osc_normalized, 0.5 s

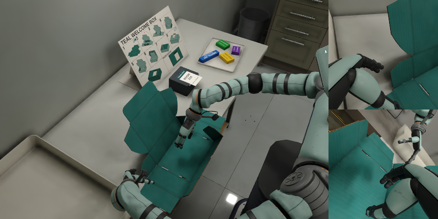R 502 86 902, 5 1 -100, 17 98 2, 50, tips 12 8 105, 18 71 105, 4 71 106. L 562 315 909, -28 -67 -68, -96 15 26, 81, tips 12 10 103, 18 -88 105, 4 -90 106. Base. Camera 215 733 1860, 35 -58 -73, -86 -51 0

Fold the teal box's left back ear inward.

[0.000, 0.050, -0.286, -0.007, -0.011, 0.003, -0.25, 0.000, 0.000, 0.000, 0.000, 0.000, 0.000, 0.000, 0.000, 0.000, 0.110, -0.189, -0.156, -0.029, 0.060, 0.080, -0.99, 0.000, 0.000, 0.000, 0.000, 0.000, 0.000, 0.000, 0.000, 0.000, 0.000, 0.000, 0.000]
